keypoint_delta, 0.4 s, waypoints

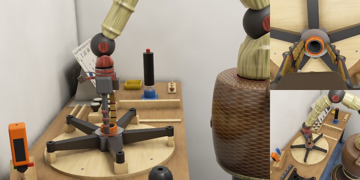R -115 491 1282, 0 100 1, -8 1 -100, 67. Base. Camera 582, -1 28 96, 100 4 0

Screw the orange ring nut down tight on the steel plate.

R500500501501500477500499522 B500500500
